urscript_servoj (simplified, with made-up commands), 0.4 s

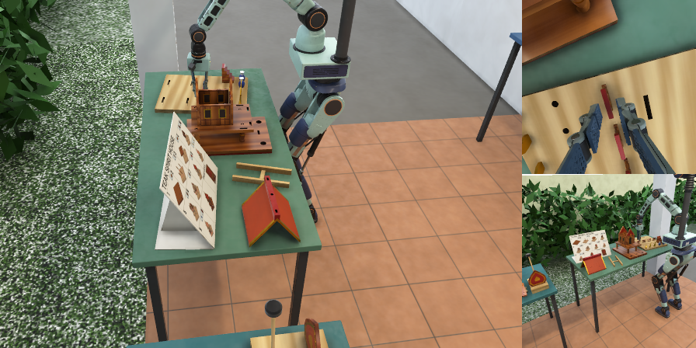R joints -10 46 -3 99 3 35 -75, 539 65 829, 0 -1 -100, 99 -16 0, 26. Torso joints 374. Base. Camera 590 1979 1903, -14 -76 -63, -99 15 4
servoj([-0.1712, 0.8029, -0.0503, 1.7221, 0.0447, 0.6175, -1.3103])
rq_move(207)
set_torso([0.374])
set_base([0.000, 0.000, 0.0000])

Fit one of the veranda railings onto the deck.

servoj([-0.1593, 0.8675, -0.0366, 1.7088, 0.0476, 0.5697, -1.3147])
